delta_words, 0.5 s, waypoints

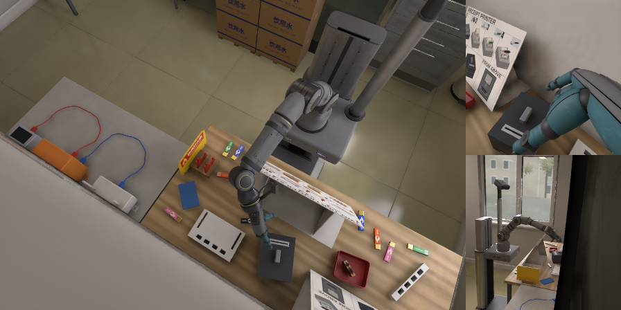R 130 937 140, 58 81 -11, -17 -1 -99, 60, tips 13 -10 103, 12 89 104, 6 36 62. Base. Camera 1175, 1 92 40, 100 -1 0

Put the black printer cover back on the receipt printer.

done
